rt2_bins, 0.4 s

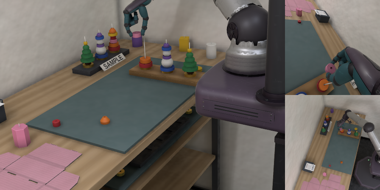R 586 -253 1022, -11 14 -98, 77 64 0, 15, tips 15 26 124, 15 67 125, 6 45 63, -10 42 56, -22 42 51. Base. Camera -330 1080 1504, 51 -75 -41, -84 -54 -7

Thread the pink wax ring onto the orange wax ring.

0 125 109 124 128 128 128 255 128 128 128 128 128 128 128 128 128 128 128 128 128 128 128 128 128 128
